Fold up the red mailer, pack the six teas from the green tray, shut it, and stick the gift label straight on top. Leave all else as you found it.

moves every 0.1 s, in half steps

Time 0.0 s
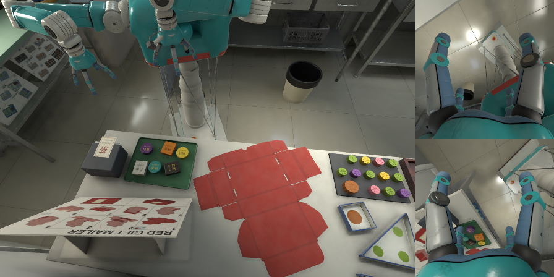C559 R383634403501600499598500521126t500427623i572500623m500572623r428500623e324590446 L466615404500600499402499478126t500573623i573500623m500427623r427500623e534579420

R500498502 L500498502
B500500502
B501500509
B502500519
B503500530
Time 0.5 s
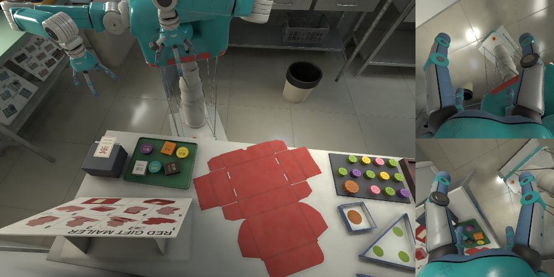C559 R385634400501600499597500524126t500427623i572500623m500572623r428500623e325590442 L468615403500600500403500475126t500573623i573500623m500427623r427500623e536579421

R500496500 B504501538
R502498498 L502498500 B506502545
B507504552
B507505558
B507506562
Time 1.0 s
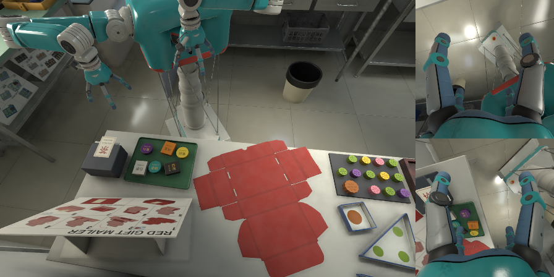C559 R405634382501600499590500543126t500427623i572500623m500572623r428500623e336589414 L486615402500600499410499456126t500573623i573500623m500427623r427500623e547579432

B508508563
B509510568
R502498500 L502498500 B510512571
B511514571
B512517568
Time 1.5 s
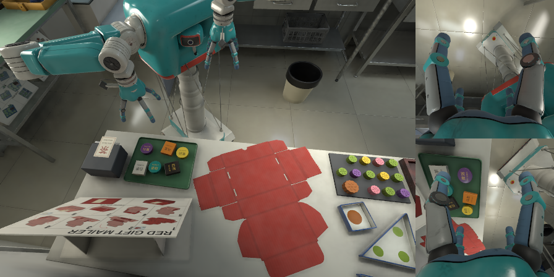C559 R440634363501600500573500568126t500427623i572500623m500572623r428500623e364589374 L511615406500600499427499432126t500573623i573500623m500427623r427500623e561579453

B511519564
B511521560
B511523556
B509526555
L502498502 B508527552
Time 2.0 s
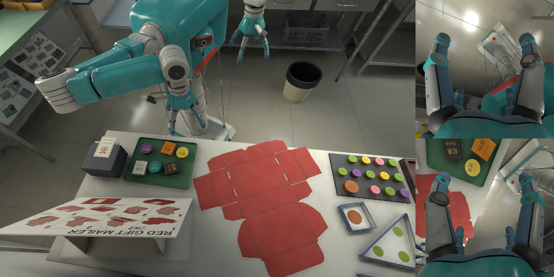C559 R480634354501600500550500586126t500427623i572500623m500572623r428500623e404589343 L535615416500600499450499413126t500573623i573500623m500427623r427500623e569579476

R498496502 B508530546
B507532539
B505534533
B504536525
R496498502 B502537516
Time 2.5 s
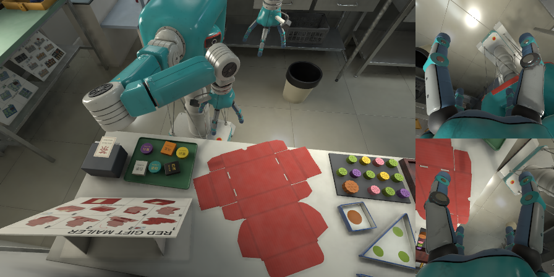C559 R508634355501600500532500595126t500427623i572500623m500572623r428500623e439589327 L550615427500600499468499405126t500573623i573500623m500427623r427500623e571579493

B501539508
L494496498 B499539505
B498541496
B498541493
B504541492
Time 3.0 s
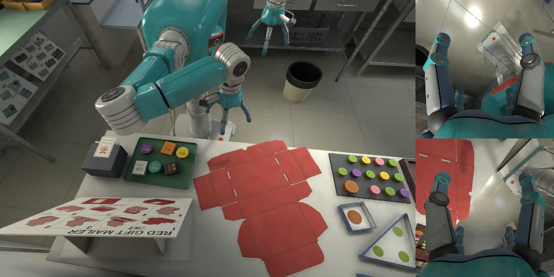C559 R513634355501600500529500596126t500427623i572500623m500572623r428500623e447589325 L553614428500600499472500404126t500573623i573500623m500427623r427500623e572579495

B515540490
B525539478
R504500496 B534538472
R496498498 B543537467
B550535462
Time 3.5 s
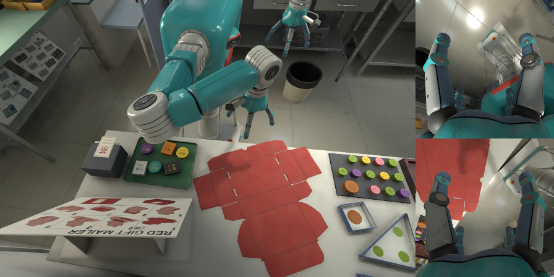C559 R533634350501600500528500596126t500427623i572500623m500572623r428500623e466590320 L573614423500600499472499404126t500573623i573500623m500427623r427500623e589579492

B556534458
B560532457
B562529456
L496498500 B563527456
B562525457
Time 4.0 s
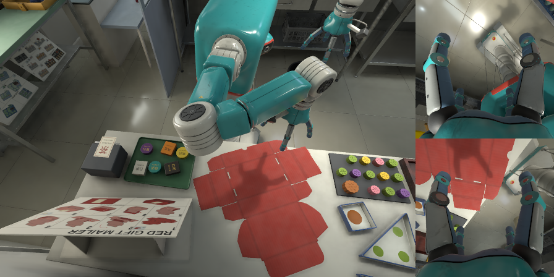C559 R561634338501600500533500594126t500427623i572500623m500572623r428500623e491590311 L604615408500600499467499406126t500573623i573500623m500427623r427500623e623579477

B559523458
B554522459
B547520460
R494496500 B539519462
B529518465
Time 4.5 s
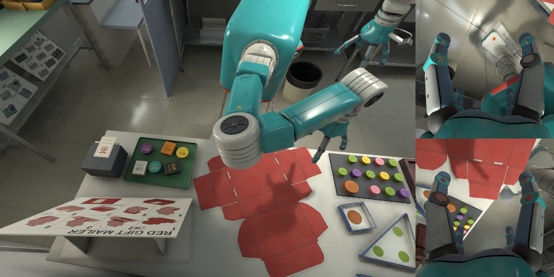C559 R581634327501600500537500593126t500427623i572500623m500572623r428500623e511591304 L627615396500600499463499407126t500573623i573500623m500427623r427500623e651579463

B520517467
L496496502 B509517470
B500517469
B497515477
R498498502 B496514484
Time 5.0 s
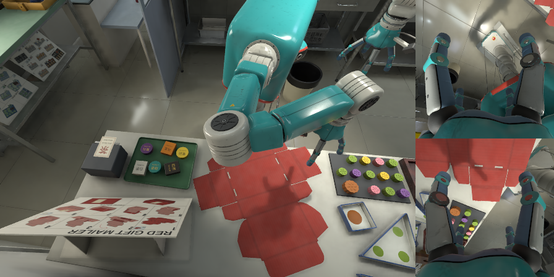C559 R576634325501600500544500590126t500427623i572500623m500572623r428500623e508591305 L627614391500600499457500410126t500573623i573500623m500427623r427500623e657579455

B496513475
B496513469
B496511462
B496510455
R500498498 L500498498 B497509448
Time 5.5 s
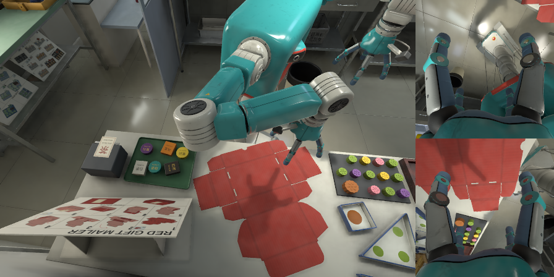C559 R560634325501600500556500583126t500427623i572500623m500572623r428500623e491590314 L620615383500600499444499417126t500573623i573500623m500427623r427500623e658579444

B497507441
B497506435
B498503431
B499501426
R498498500 B499500422
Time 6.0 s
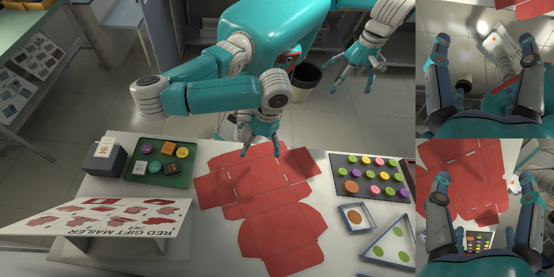C559 R531634331501600500575500566126t500427623i572500623m500572623r428500623e462591336 L603615372500600499426499433126t500573623i573500623m500427623r427500623e656579422

L498498500 B500497418
B500495417
B501492417
R500498500 B502490415
B502488418
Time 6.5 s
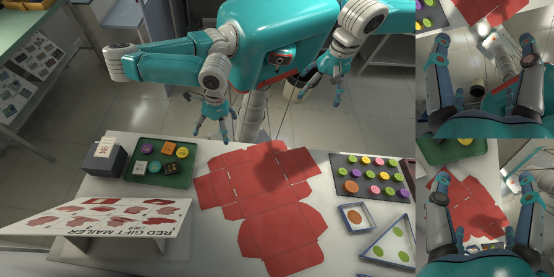C559 R498634346501600499592500540126t500427623i572500623m500572623r428500623e435592372 L580615363500600499409499460126t500573623i573500623m500427623r427500623e645579395

B501485423
B501483426
B500480431
B500478437
B499476438
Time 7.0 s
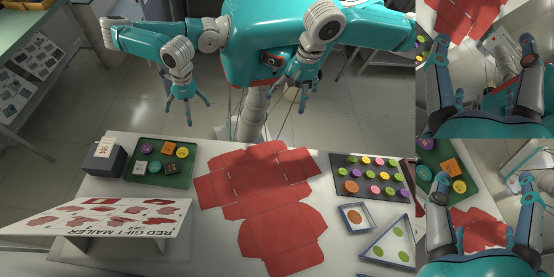C559 R475634367500600499599500513126t500427623i572500623m500572623r428500623e421592410 L558615359500600500401499487126t500573623i573500623m500427623r427500623e630579372

B498474443
R500498500 B498472449
B498470452
B497468461
B497466469
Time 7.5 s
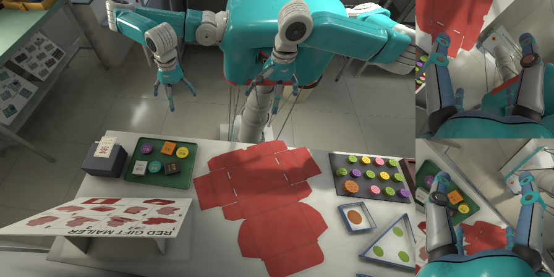C559 R464634382500600499600500494126t500427623i572500623m500572623r428500623e419592437 L544615360500600500400500505126t500573623i573500623m500427623r427500623e615579358

B496465472
R500498500 B496464482
B496463485
hold
hold
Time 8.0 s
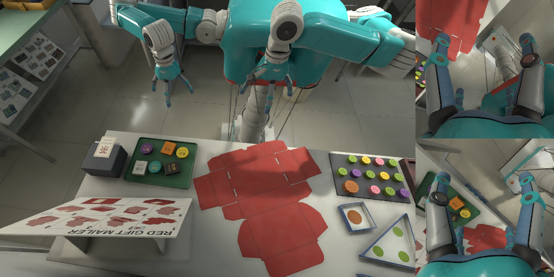C559 R461634387500600499599500490126t500427623i572500623m500572623r428500623e419591445 L540615361499600500400499510126t500573623i573500623m500427623r427500623e611579355

hold
hold
hold
hold
hold
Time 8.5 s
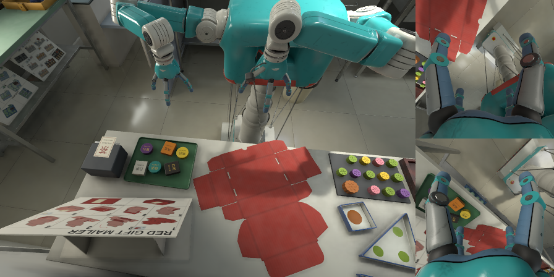C559 R461634388500600499599500489126t500427623i572500623m500572623r428500623e420591447 L540615362499600500401499511126t500573623i573500623m500427623r427500623e610579355

hold
hold
B500500500
Re496516496
Re494528490
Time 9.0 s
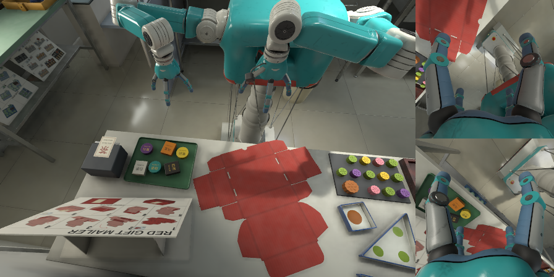C559 R461634388500600499599499489126t500427623i572500623m500572623r428500623e419592447 L540615361499600500401499511126t500573623i573500623m500427623r427500623e610579355

Rt500502500i498500500m500498500r502500500e494528490 Lt500497500i497500500m500503500r503500500
R508500490498498500500t500511500i489500500m500489500r511500500e500494488 L506502498500492500500t500489500i489500500m500511500r511500500e508494500
R518502474494494502500t500512500i488500500m500488500r512500500e504474478 L512510490502482500500t500488500i488500500m500512500r512500500e518484500
R522502462492492502500t500511500i489500500m500489500r511500500e502494460 L518514484504476500500t500489500i489500500m500511500r511500500
R526504456492490502500t500506500i499500500m500499500r501500500e494542438 L518516484504474498500i499500500m500501500r501500500
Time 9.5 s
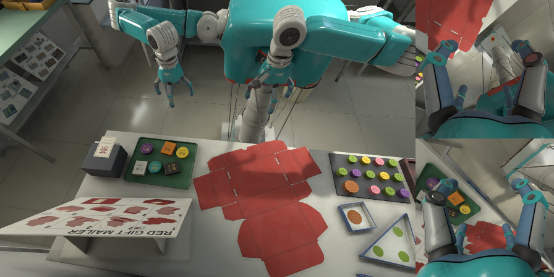C559 R465635382499600495600500493106t500440623i560500624m500560624r440500624e419593441 L542617359500600501400500497106t500560623i560500623m500440623r440500623e613577355

R526506454492490502500t500508502i483500502m500483502r517500502e498560426 L516518482504472498500t500491502i483500502m500517502r517500502
R528504452490490502500t500498500i497500500m500497500r503500500e504542434 L518518480504470498500t500502500i497500500m500503500r503500500
R540506436486486502500t500498499i498500499m500498499r502500499e512534422 L528526474506458498500t500502499
R554508414482482502500t500499498i504500498m500504498r496500498e522528406 L536534466508444498500t500501498
R560512400482480504500t500511500i484500499m500484499r516500499e532528398 L542542458510438498500t500490500i484500499m500516499r516500499
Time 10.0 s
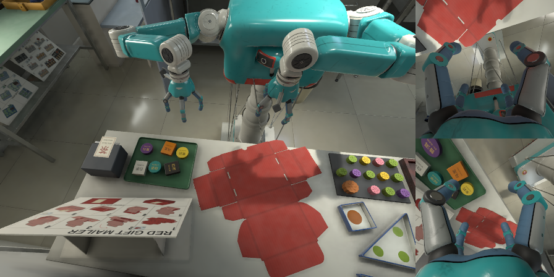C559 R475638363499599483600502506100t500442623i556500623m500556623r444500623e422605419 L549625351500600508409503459100t500558623i556500624m500444624r444500624e620581352

R560512396480478504500t500502500i501500500m500501500r499500500 L544542456510436498500t500499500i501500499m500499499r499500499
R560514400480478504500i503500500m500503500r497500500 L542542460510436498500t500501500
R558514400480478502500 L540540460510436496500
R556516398478480502500i505500499m500505499r495500499 L542542458508436496500
R552520396478480502500 L544544458508436496500i502500500m500498500r498500500
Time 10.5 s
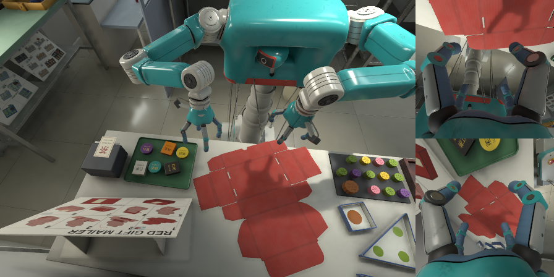C559 R491642334500594466597508525100t500443623i556500623m500556623r444500623e434613395 L561638340495599515449511415099t500557623i556500623m500444623r444500623e633588349

R542524396480480504500 L546546456510436498500
R532530396480480504500 L548546454510436498500e546540496
R528534392480480502500 L550550452508436496500
R524536392482480502500 L550550450508436496500
R522534392482480502500 L550548450510436498500
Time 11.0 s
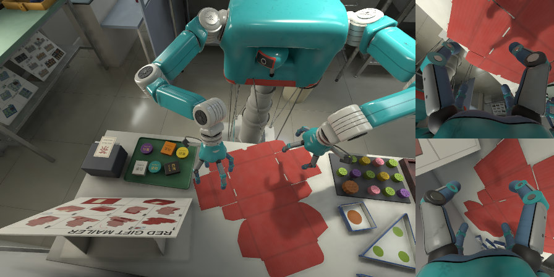C559 R500651304505587452590517541100t500443623i557500623m500557623r443500623e447620383 L574651326487597519507520402100t500557623i557500623m500443623r443500623e645597348

R524538392480480502500 L552550452510436498500
R522536394480482502500 L550550452508438496500
R520534402482484502500 L546546456508442496500
R514526424486486502500 L536536466506454498500
R510518448490490500500 L526524478504470498500
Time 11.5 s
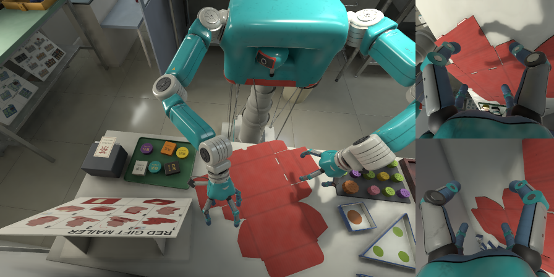C559 R505660279511580441582526551100t500443623i557500623m500557623r443500623e463624373 L586664314479596518554527420100t500557623i557500623m500443623r443500623e653604350

R502508474 L512510488502484500500
R498502492 L502502498500494500500
R498498500498500500500 L500496502
hold
L500496502
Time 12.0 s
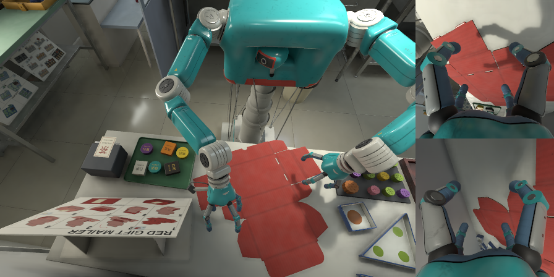C559 R506661277512579440581527551100t500443623i557500623m500557623r443500623e465624372 L586665313479596517558527423100t500557623i557500623m500443623r443500623e654605350

hold
R500496502
R500494502 L500494504
hold
hold
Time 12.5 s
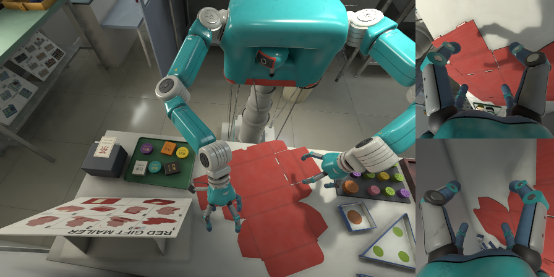C559 R506661277512579440581527551100t500443623i557500623m500557623r443500623e465624372 L587665314479596517558527423100t500557623i557500623m500443623r443500623e654605350

R500496502
hold
R500500502 L500502502
R500508502 L500512500
R498522500 L498524500
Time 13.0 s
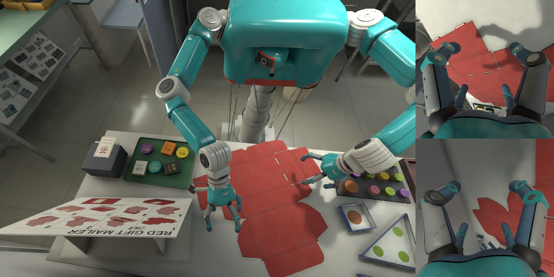C559 R506662277512579440581527551100t500443623i557500623m500557623r443500623e465625372 L586667313479596517558527423100t500557623i557500623m500443623r443500623e654606350

R498534498 L498538498
R498540500 L498544498
R498534500 L500540498
R498526502 L500530500
R498516502 L500518502
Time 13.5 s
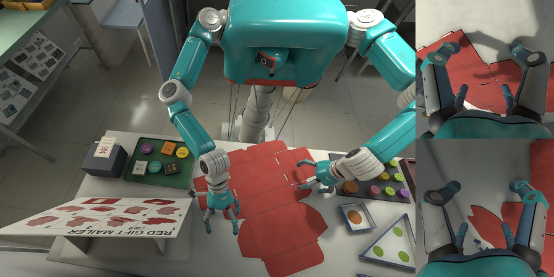C559 R505672276512579440581527551100t500443623i557500623m500557623r443500623e467629373 L586676312479596517558526423099t500556623i557500623m500443623r443500623e652611350

R500506502 L500512502
R500502500
hold
hold
R502500504 L500508504t500502501
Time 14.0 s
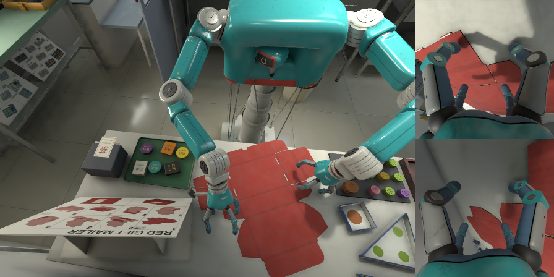C559 R505672276512579440581527551100t500443623i556500623m500557623r443500623e467630373 L586677312480597515558525423099t500555623i557500623m500443623r443500623e652611350

R502500510 Lt500503501
R502498522i502500500 L500506504
R500496532 L500506504
R500496542i503500500 L500504504t500503500
R500496548i503500500 L500502504t500503500
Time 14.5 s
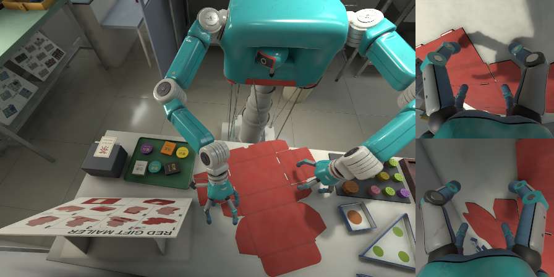C559 R505672284512579440581527551100t500443623i556500623m500557623r443500623e461631377 L586676312480597516558525423099t500556623i557500623m500443623r443500623e652611350

R500496552i503500500e460504526
R498498554e460502528 L502500504t500503500
R494498554 L502500506
R490498554 L502500508
R490498554 L502500512
